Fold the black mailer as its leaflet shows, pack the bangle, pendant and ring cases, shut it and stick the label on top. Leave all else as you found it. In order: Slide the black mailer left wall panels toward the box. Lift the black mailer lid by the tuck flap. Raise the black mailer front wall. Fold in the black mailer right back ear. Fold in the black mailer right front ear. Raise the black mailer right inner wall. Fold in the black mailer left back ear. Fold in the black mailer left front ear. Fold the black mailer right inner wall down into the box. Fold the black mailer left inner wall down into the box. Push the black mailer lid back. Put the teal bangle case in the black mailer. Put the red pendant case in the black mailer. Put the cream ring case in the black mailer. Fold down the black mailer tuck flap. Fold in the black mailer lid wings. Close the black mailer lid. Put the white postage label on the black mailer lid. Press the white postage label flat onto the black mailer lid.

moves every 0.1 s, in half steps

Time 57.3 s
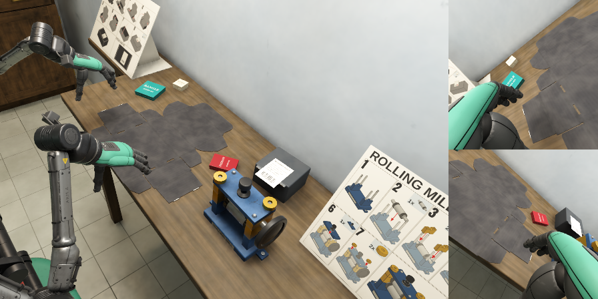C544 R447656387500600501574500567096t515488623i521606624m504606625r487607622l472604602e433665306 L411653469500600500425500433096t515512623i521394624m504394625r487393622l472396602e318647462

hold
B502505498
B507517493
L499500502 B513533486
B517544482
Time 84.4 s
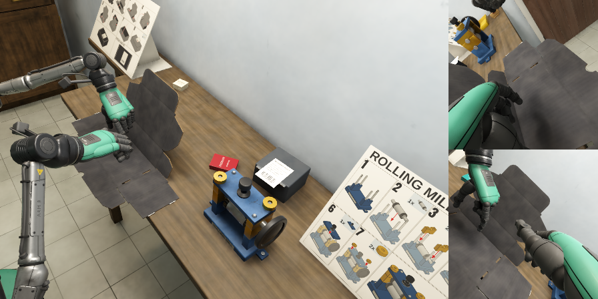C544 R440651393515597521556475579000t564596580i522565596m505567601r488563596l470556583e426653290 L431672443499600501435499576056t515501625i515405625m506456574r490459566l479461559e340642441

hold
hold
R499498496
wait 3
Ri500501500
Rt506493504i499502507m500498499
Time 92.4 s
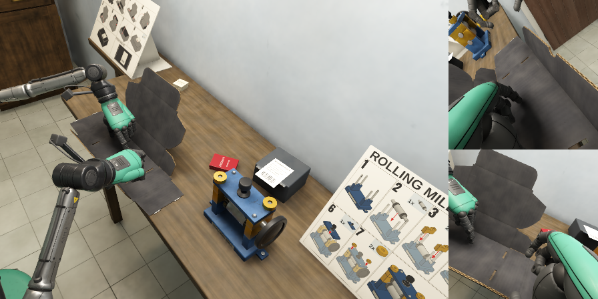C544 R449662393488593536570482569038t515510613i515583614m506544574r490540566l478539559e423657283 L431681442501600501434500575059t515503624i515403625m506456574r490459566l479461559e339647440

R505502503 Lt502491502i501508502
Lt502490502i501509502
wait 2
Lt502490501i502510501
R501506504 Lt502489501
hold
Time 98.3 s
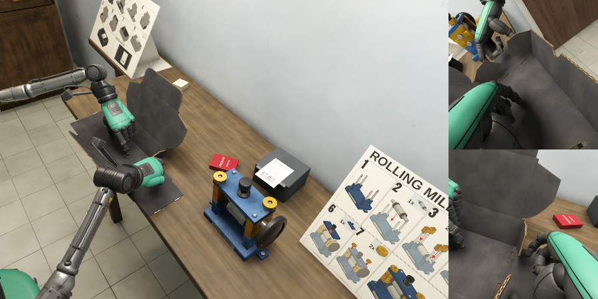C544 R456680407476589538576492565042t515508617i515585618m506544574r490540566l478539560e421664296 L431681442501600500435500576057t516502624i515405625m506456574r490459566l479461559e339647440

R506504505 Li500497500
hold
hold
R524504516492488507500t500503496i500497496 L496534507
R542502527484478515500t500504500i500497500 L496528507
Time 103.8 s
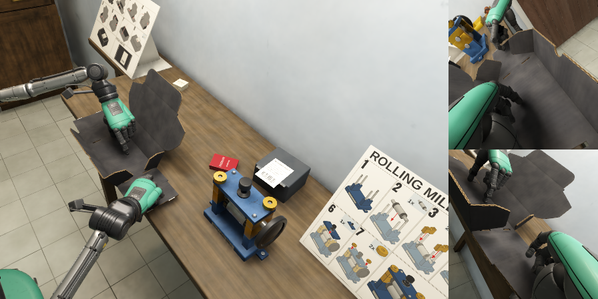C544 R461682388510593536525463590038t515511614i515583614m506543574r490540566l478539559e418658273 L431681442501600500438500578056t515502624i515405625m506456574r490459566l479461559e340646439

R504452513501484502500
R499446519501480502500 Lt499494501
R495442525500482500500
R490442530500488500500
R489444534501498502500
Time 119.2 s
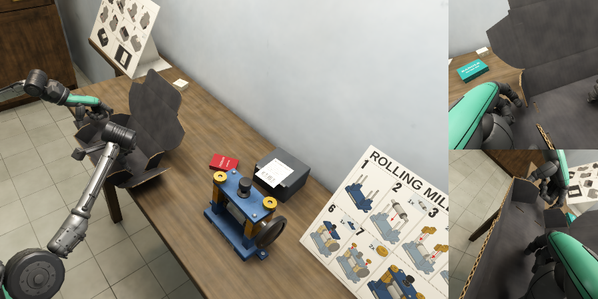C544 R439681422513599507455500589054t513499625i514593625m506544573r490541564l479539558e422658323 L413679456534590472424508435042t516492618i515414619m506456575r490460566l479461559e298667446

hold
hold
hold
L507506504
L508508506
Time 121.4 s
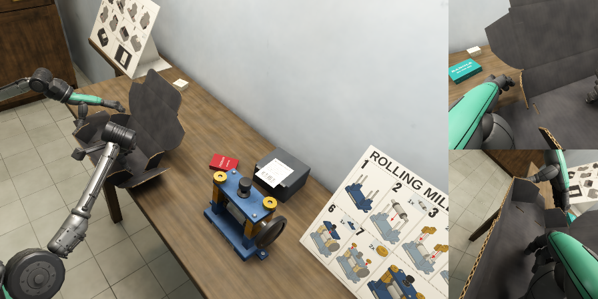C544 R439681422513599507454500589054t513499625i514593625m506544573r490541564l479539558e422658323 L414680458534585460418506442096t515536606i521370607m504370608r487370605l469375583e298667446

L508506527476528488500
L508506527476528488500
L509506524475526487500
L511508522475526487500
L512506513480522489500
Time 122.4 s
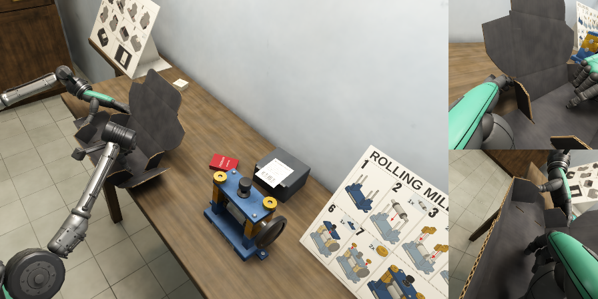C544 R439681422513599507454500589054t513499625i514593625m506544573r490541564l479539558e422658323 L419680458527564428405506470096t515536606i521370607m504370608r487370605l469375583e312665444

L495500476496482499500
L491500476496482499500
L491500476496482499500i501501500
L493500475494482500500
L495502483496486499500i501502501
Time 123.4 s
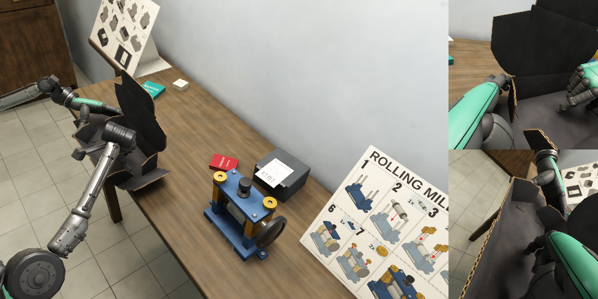C544 R439681422513599507454500589054t513499625i514593625m506544573r490541564l479539558e422658323 L417679451541560432412506452096t515536606i521370606m504370608r487370605l469375583e300672441

L502508493501494498500i500503502
L502512487505486494500e471512492
L507510483505476494500i500503503
L513506481501472498500
L512504486500480500500
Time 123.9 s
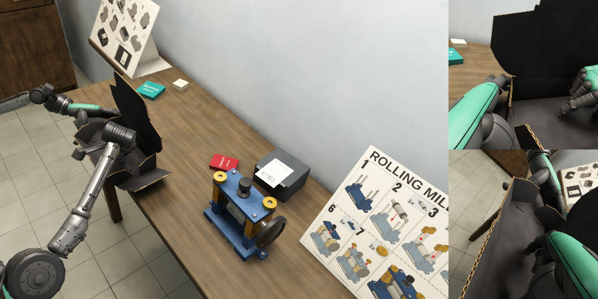C544 R439681422513599507454500589054t513499625i514593625m506544573r490541564l479539558e422659323 L418679448554560441422510438096t514537606i521369606m504370608r487370605l469375583e294675439

hold
Lt502500501
Lt503500501
Lt503499502i501504503m500501501l500501501
L506504498498498501500t503497503i500502502r500505505l502504505
L508500500497496503500t502490507i500507505m500504502r500506505l502505506
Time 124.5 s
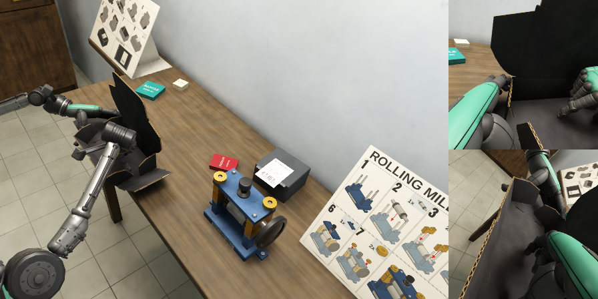C544 R439681422513599507454499589055t513499625i514593625m506544573r490541564l479539558e422659323 L418679448555560441422509438096t513536607i521370607m504370609r487370606l470376585e294675438

L509498502495496506500t502479512i500513507m500506502
L509496503496496507500t503473514i499516508m500508502
L509498502494496508500t504478512m500505502
L511500501493496506500i500510505m500503502r500502502l500501501
L511498501493496506500t507490505l500502502
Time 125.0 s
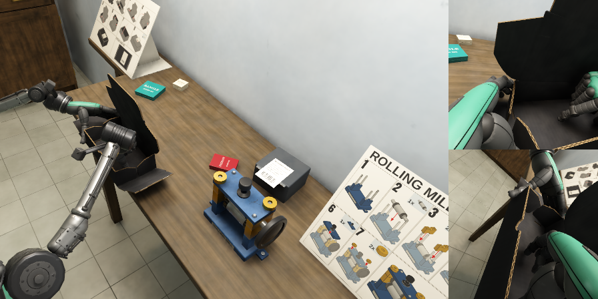C544 R439681422513599507454500589055t513499625i514593625m506544573r490541564l479539558e422659323 L418678448553560440423503436096t508520617i521378612m504378612r487376610l471380590e295674440

L511496501494496508500t508494504i499508505m500501502r500503502
L510498499494498508500t508499501i498505504r500503502l501502502
L508500500t507504499i498503502m500499501
Lt505502499i500504503m500500502r500504503l501504503
Lt502503499i501503503l500503503
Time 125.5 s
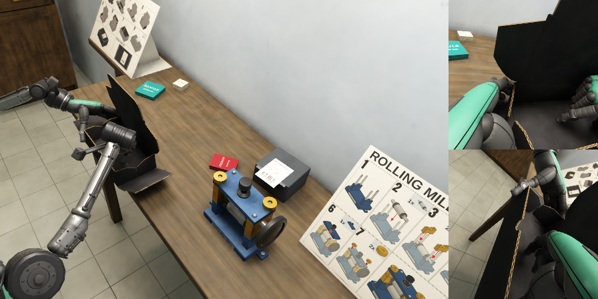C544 R439681422513599507454500589054t513499625i514593625m506544573r490541564l479539558e422659323 L419677448551560439424499435096t514523616i520380614m504378614r487380613l472384593e297673440

Lt499503498i501503502r500503502
Lt499503498i502502501l500501501
Li502502501m500499500r500501501
Li501501501
Li501501501
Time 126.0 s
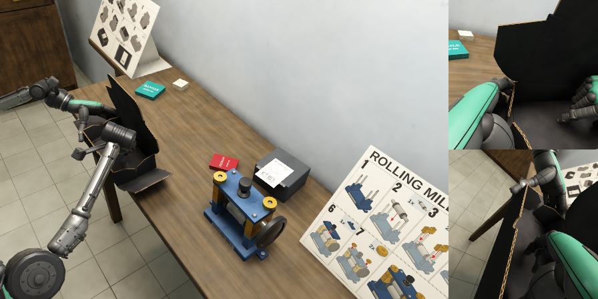C544 R439681422513599507454500589054t513499625i514593625m506544573r490541564l479539558e422659323 L419677448551560439424498435096t514526614i521379614m504378615r487383616l472386595e297673440

L506504500i500501500m500501500
Li500501500m500500499r500499499l500499499
Lt500502499i500499499m500499499r500498498l500498498
Lt500503498i500498498m500497498r500497497l500497498
Lt500504498i500498498m500497498r500496497l500497497
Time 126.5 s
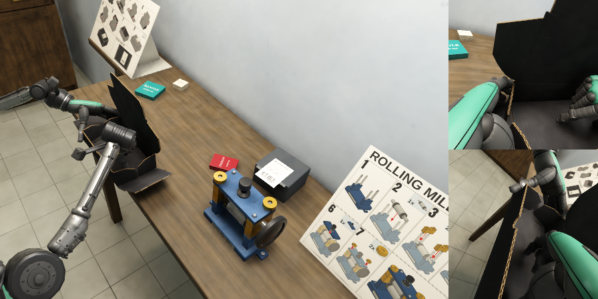C544 R439681422513599507454500589054t513499625i514593625m506544573r490541564l479539558e422659323 L419677448551560439424498435096t513530612i521376611m504376614r487381613l472384593e297673440

Lt501503497i500496497m500496497r500495497l500497497
Lt501503497i500497497
L505504503t501502497i500497498
Lt502500499
Li501500500
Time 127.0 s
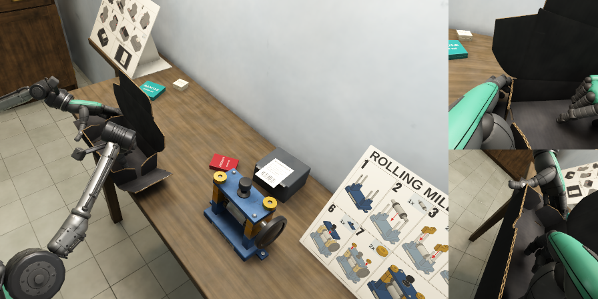C544 R439681422513599507454500589054t513499625i514593625m506544573r490541564l479539558e422659323 L419677448551560438424498435096t512535607i520371608m504373611r487377611l472383592e297673440

hold
Lt502498502i501502501
Lt503498502i500501501m500501500l499498498
Lt502496503i500503502m500502501r500501500
Lr500502502l498499499
Lr500507506l498509507
Lr499516506l499509508
Lr499516506l498513509
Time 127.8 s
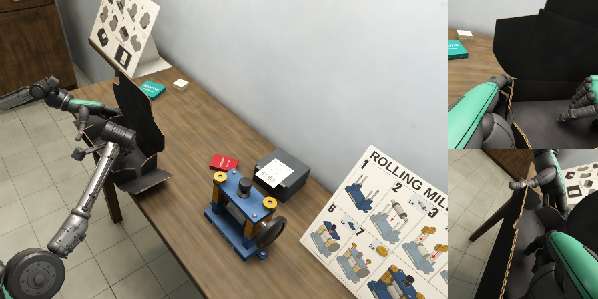C544 R439681422513599507454500589054t513499625i514593625m506544573r490541564l479539558e422659323 L419677448551560438424498435096t513533609i521372608m504375612r487384616l470391599e297673440

Lr500517505l499513508
Lr501516503l498514507
Li500501501r501517503l497515506
Lt502498501r502517502l496516506
Lt503499501r502516500l496516505
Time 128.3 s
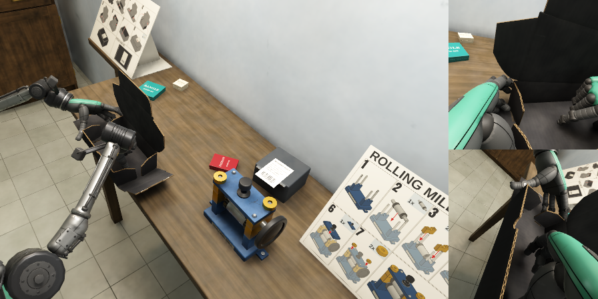C544 R439681422513599507454500589054t513499625i514593625m506544573r490541564l479539558e422659323 L419676449552561439424500435096t512533609i520373609m504375612r487408621l471406607e297673440

Li501500500r502516499l497516504
hold
Lr499494501l496507501
Ll495502500
Lr498487501l494500500
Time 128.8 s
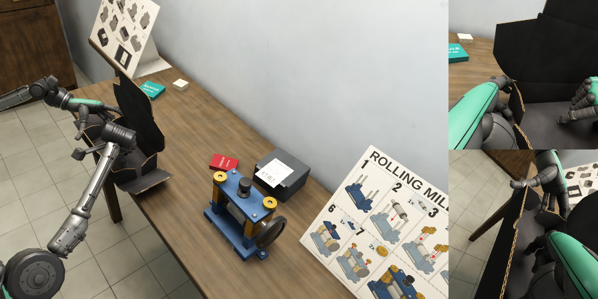C544 R439681422513599507454500589055t513499625i514593625m506544573r490541564l479539558e422659323 L419676449551561439424500435096t512534608i521373609m504375612r488416622l473417610e297673441

Lr499487500
Lt504500500i500501501r499488499l494499500
Lt504501499r501493499l494499500
hold
hold
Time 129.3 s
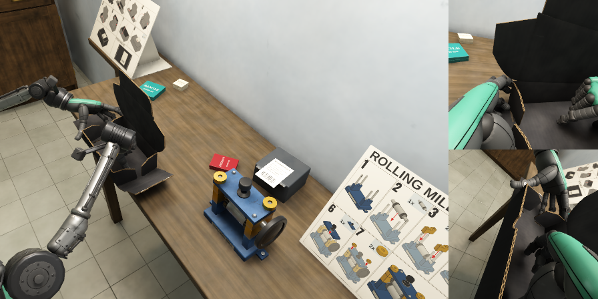C544 R439681422513599507455500589054t513499625i514593625m506544573r490541564l479539558e422659323 L419676449552561439424500435096t513534608i521372609m504375612r487402621l473416610e297673440

hold
R505516496t502504500i501500500l500500501
R505496496t503513500i502490501
R506468498t503527499i503475500m500500498r500500498l500500498
R504438499t503540494i504460496m500500497r500500497
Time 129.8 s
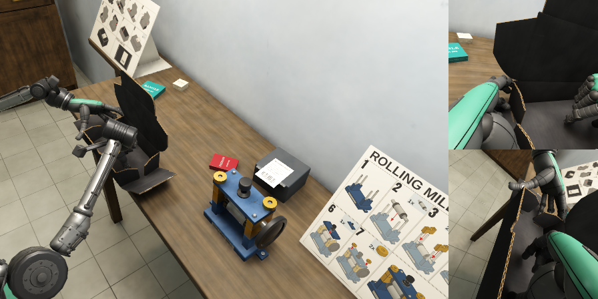C544 R439678421512599506455500589028t515518625i516576626m506544572r490541563l478539558e422658324 L419676449551561439424499435096t515534608i521372609m504375612r487402621l474417610e297673441

R503420495501504504500t503541488i504460488m500500497l501501497 Lt501499501
R507424489502510506500t500494501i499502501m500499500r499500500l501500500e516468499 Ll493498500
R509452489500510506500t499485504i498515504m500500505r500500504l500499503
Ri498516505m500499504l500499503 Lr500501500
Rt499495501m500500502r500500502
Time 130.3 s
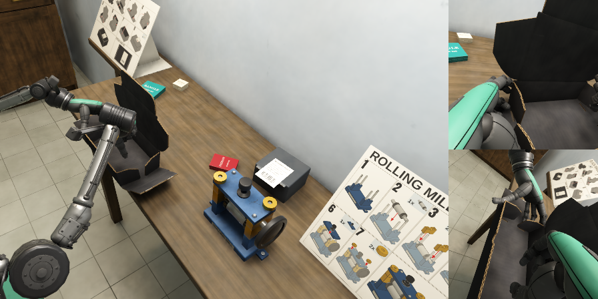C544 R440665420509599505459499591017t515524624i515569625m506543574r490541565l478539559e425652324 L419676448551560439424499435096t514534608i521372609m504375612r487402621l474417610e297673440

Rm500500501r500500501l500500501
R500500500 L500500500500500500500
hold
hold
Lr500501500l497501500
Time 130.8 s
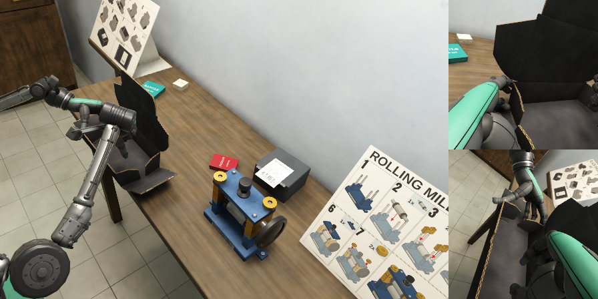C544 R440665420509599505459499591018t515523624i515570626m506543574r490540566l478539559e425652324 L419675449552560439424500435096t515534608i520372609m504375612r487403621l471416610e297673441

Ll498502500
Ll499503500
hold
Lr500502500l499502500
Lr501503500
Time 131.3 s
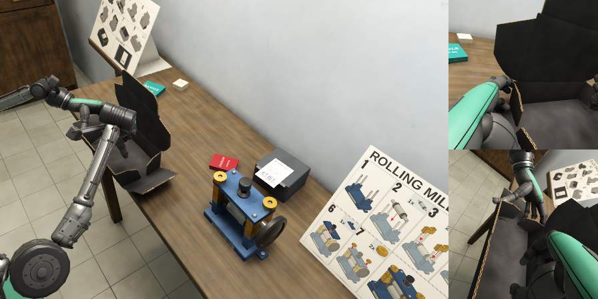C544 R440665420509599505459499591018t515523624i515570626m506543574r490540566l478539559e425652324 L419676449551561439424500435096t515534608i521373609m504375612r487404621l472419610e297673441

hold
L500502500
hold
R501498498501502502500
R511486486502512508500 L499504498
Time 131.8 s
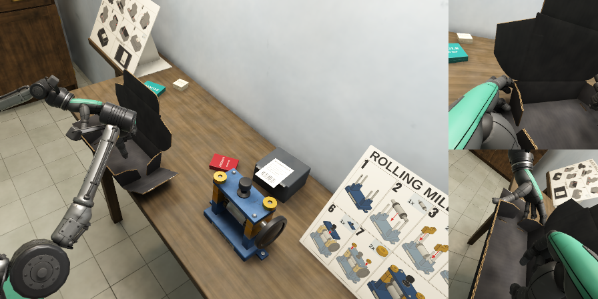C544 R440665419508599506460498592018t515523624i515570626m506543574r490540566l478539559e425652324 L419676449551561439424500435096t515534608i521373609m504375612r488406621l473419610e297673441

R521472473505524515500 L499506498499500502500
R526464463506530519500 L499510496497500503500
R526464461506530521500 L499510496r500502500
R528466460504532522500 L499510496r500504500
R527464458504532522500 L499510496497500503500l496502501
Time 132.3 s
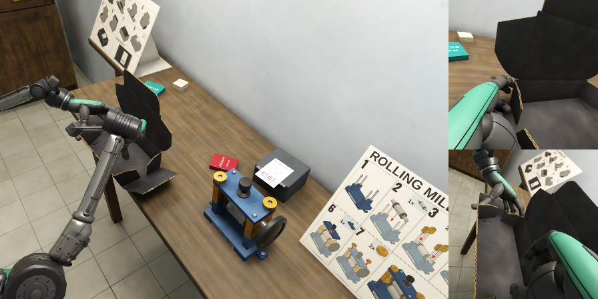C544 R446656410493599510486489598018t515523624i515570626m506543574r490540566l478539559e427653316 L419676449551561439424499435096t515534608i521373609m504375612r488409621l475418610e297673440

R527462457504532522500
R526464455504532522500 Li500501500l495503501
R526464455504534522500 Li500501500l495504501
R521470465503528518500 Li500500501
R511484482 Li500500501
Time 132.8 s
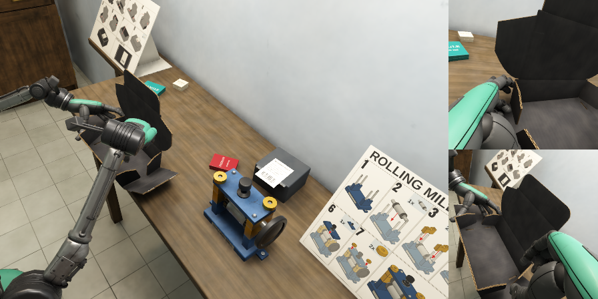C544 R451647400480596518515485598018t515523624i515570626m506543574r490540566l478539559e428653307 L419676449551561439424498435096t515534609i521372609m504375612r488410621l476418610e297673441

Lr501501500l494504501
Lr501503500
R500500500500500500500 L500500500500500500500
L500500500i501501500r500503500
Ll494503500
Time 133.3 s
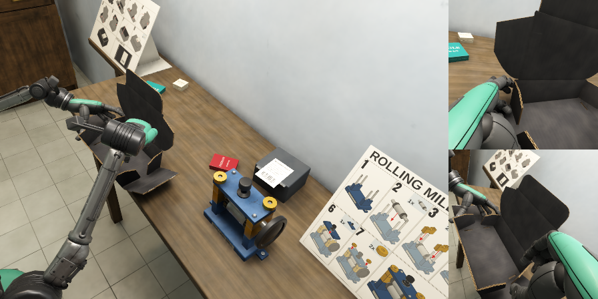C544 R452647400480596518515485598018t515523624i515570626m506543574r490540566l478539559e428653307 L419676449551561440424499435096t515534608i521372609m504375612r488413621l475420610e297673441

hold
Li501501501l495501500
R501498498501502502500
R507492489502510506500 L499504498
R513488480503516511500 L499506498496500501500
R517486474504520513500 L499508496
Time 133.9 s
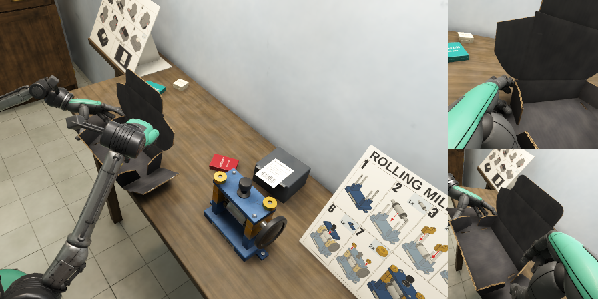C544 R453646398478595520521484597018t515523624i515570626m506543574r490540566l478539559e428653305 L419676449551561439424499435096t515534609i521373609m504375612r488413621l475421610e297673441

R521490473503520516500
R531502472503526518500 Li500501500
R536514475503528518500 L501508496i500501501
R524514482503518511500
hold
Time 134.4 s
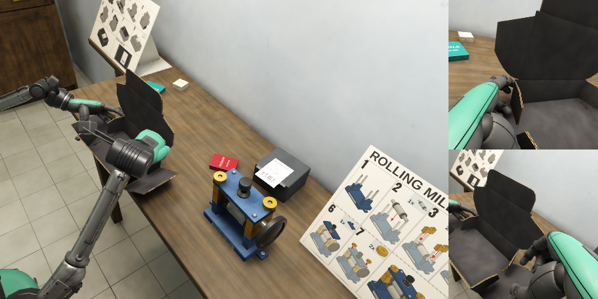C544 R459646392470591529541486590018t515523624i515570626m506543574r490540566l478539559e427655299 L419676448551561439424499435096t515534609i522372609m504375612r488413621l475420610e297673440

R500500500
R501500502 Li500502501
R500500500 L500500500500500500500
hold
hold
hold
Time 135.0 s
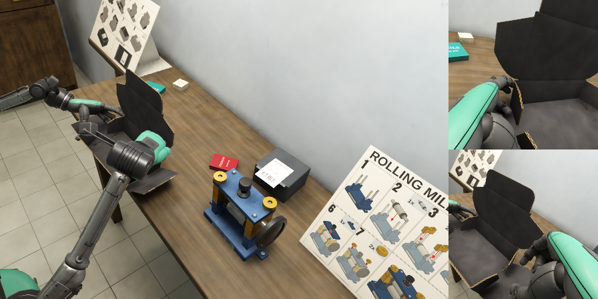C544 R459646392470591529541485590018t515523624i515570626m506543574r490540566l478539559e427655299 L419676448552561440424499435096t515534608i521373610m504375612r488414621l474421610e297673440

hold
R517512489503514510500 L499504498
R537524478503526518500 L499506498498500501500
R547532469504532522500
R547532469504532522500 L501508498497500503500
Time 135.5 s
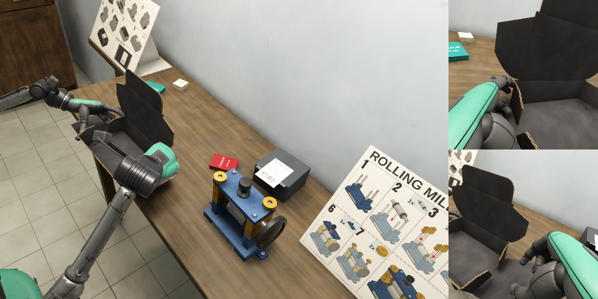C544 R465650388465586537557489581018t515523624i515570626m506543574r490540566l478539559e425658296 L419676449552560439424499435096t515534608i521373610m504375612r488414621l474421610e297673440

R546532472504534522500
R544532472504532522500
R528522481504520513500
R512508492
R501500502500502500500
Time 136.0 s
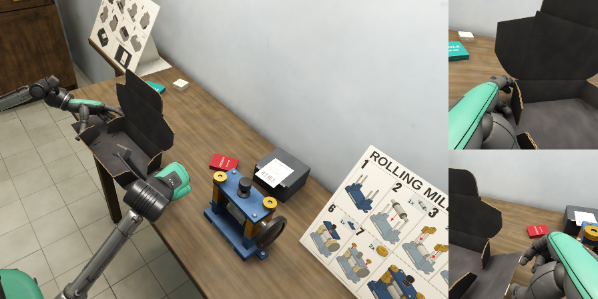C544 R472655384462580546572494569018t515523624i515570626m506543574r490540566l478539559e423661291 L419676449551561439425498434096t515534608i521373610m504375612r488414621l475421610e297673440

R501500502
hold
R494500508498492494500t500495500i500506500
R482502524496480487500t500489500i500511500
R473504535496470480500t500484500i500516500
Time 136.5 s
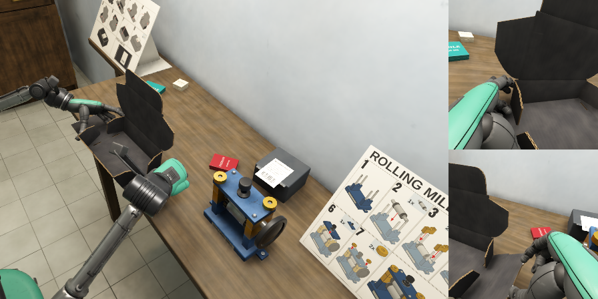C544 R470656387463583541565492575029t515516624i515578626m506543574r490540566l478539559e423660293 L419676449551561439425498434096t515534608i521373610m504375612r488414621l475421610e297673440

R472504540496466478500t500482500i499517500
R472504540496464478500t500485500i500515500
R470502540496466478500
R470504538496466478500
R470504538496466478500
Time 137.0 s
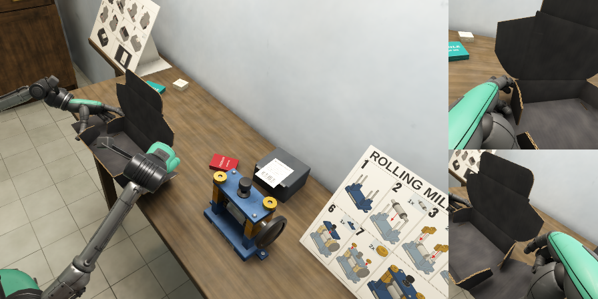C544 R463657396470591527538485591055t515499624i515595626m506543574r490540566l478539559e425658301 L419676449551561439425498434096t515534608i521373610m504375612r488414621l475421610e297673440

R470504538496466478500
R470504538496466478500
R470504538496466478500
R470504538496466478500
R469504536496466478500
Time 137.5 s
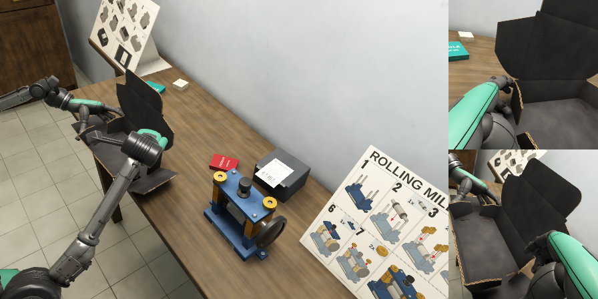C544 R456658405482597516506485599056t515499624i515595626m506543574r490540566l478539559e427655310 L419676449551561439425498434096t515534608i521373610m504375612r488414621l475421610e297673440

R469504536496466478500
R470504538496466478500
R470504538496466478500
R469504536496466478500
R469506536496466478500
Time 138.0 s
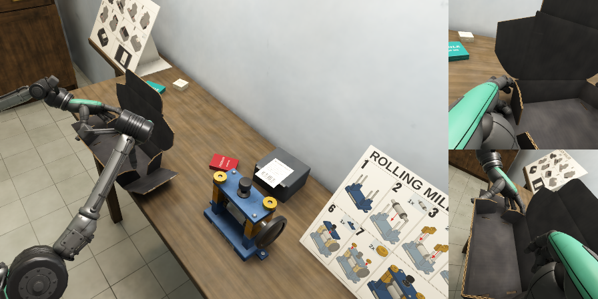C544 R449660414497600509474491596056t515499624i515595626m506543574r490540566l478539559e427652320 L419676449551561439425498434096t515534608i521373610m504375612r488414621l475421610e297673440

R469508536496466478500
R469508536496466480500
R472520531497470482500
R480542523498478486500
R488564514499486490500
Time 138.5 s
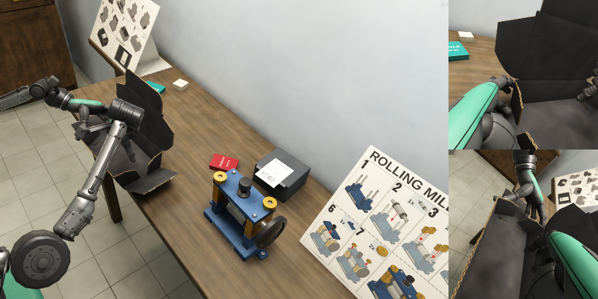C544 R443666421511599506451500587056t515499624i515595626m506543574r490540566l478539559e425650327 L419676449551561439424498434096t515534608i521373610m504375612r488414621l475421610e297673440

R494576508
R499572502
R502556499
R502538499
R500526500
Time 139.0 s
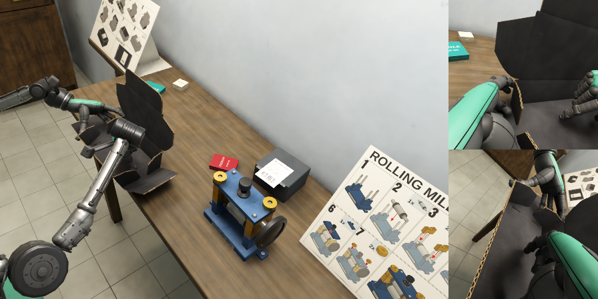C544 R442680422512599507449500586056t515499624i515595626m506543574r490540566l478539559e422656326 L419676449551561439425498434096t515534608i521373610m504375612r488414621l475421610e297673440

R500522500
R500520500
R501522498
R502530499 L501508498
R502534499
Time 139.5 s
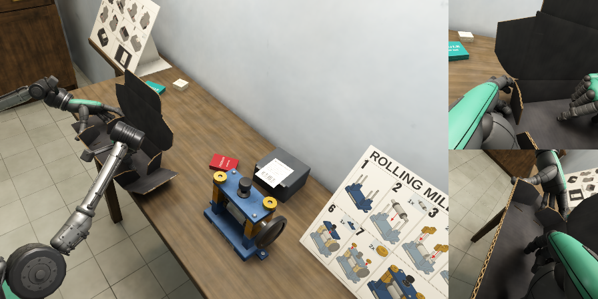C544 R442681422512599508449499586056t514498624i515595626m506543574r490540566l478539559e422657325 L419676448551561439424498435096t515534609i521373609m504375612r488413621l475419610e297673440

Rt501500501
Rt502501501
hold
Ri501501500
Rt502506501i501496501m500500499r500500499l501500499 L504508499498502501500l497502500
Rt502511501i501491501m500500497r500500497l501500497 L501510498499506498500i500501500l499501500
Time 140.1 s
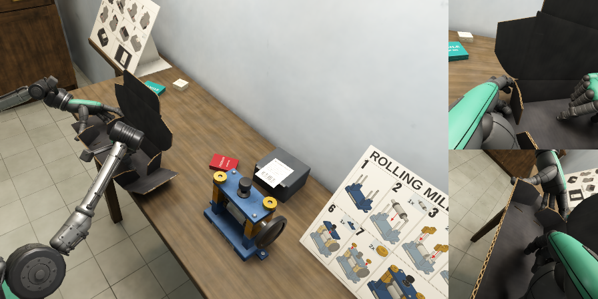C544 R441681422512599508449499586056t513498624i514594626m506543574r490540565l479539559e422657325 L418676448551560439424499435096t515534609i521372609m504375612r488413621l475419610e297673440

Rt502514501i501488501 L500512494501510496500i500499500r500499500l500499500
Rt502515501i502487501m500500497r500500497 L499514490501508496500i500499499m500498499r500498500l499498500
Rm500500497r500500497l501501497 L498512486501502498500l500499500
Rt502514501i502489501m500500497 L506510484502492499500m500499499l498500501
Rt502512501i501490501m500500497r500500497 L511508482500484500500m500500499
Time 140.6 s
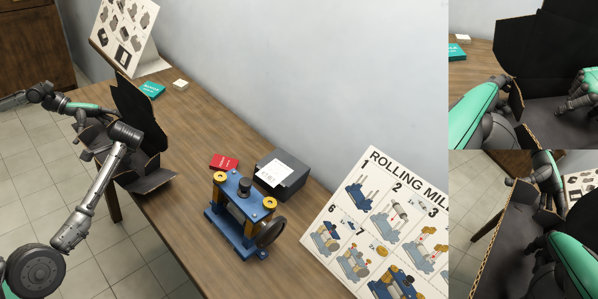C544 R441681422512599508449499586054t513499624i514593626m506543569r490540561l479540555e422657325 L418677446554561441424504435096t515534609i521368606m504373611r488412620l477415609e294675439

Rt502509501i501493501m500500497r500500497l500500498 L511506486498486501500
Rt502506501i501496501m500500497 Li501503502l496502501
Rt502503501i501498501m500501498r499501499l500501499 Li501504503l496503501
Ri501499500m500501500l500501501 L508508493
Rt502501500i501500500m500500502r500501502l500500502 Lt504498501i501505503l496504500
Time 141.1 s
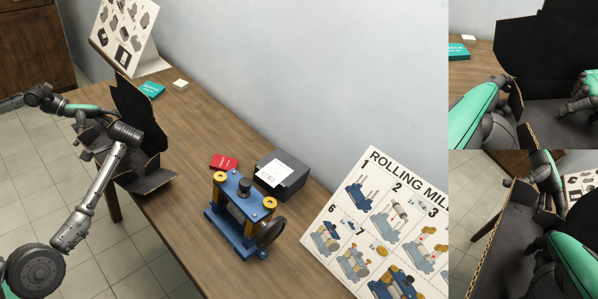C544 R441681422513599508449499586053t512500625i514592626m506544566r490541559l479541553e422657325 L418677445556560443427504432096t512535608i521369606m504373610r488412620l477415610e294676438

Rt502504500i501497500 L509506495t503498502i500503502m500498500r499463488l492468483
Rt502503500i501498500 L510504497496498501500t502493505i500507505m500501501r499465490l494466481
Rt502502500i501499500m500500501 L511502501495496504500t502484510i500511507m500505502
Rm500500501r500500501l500500501 L509500503t503477512i500515508m500508502l500491492
Rt502500501i501500501m500500502 L511500503495498506500t503484507i500512506m500504501
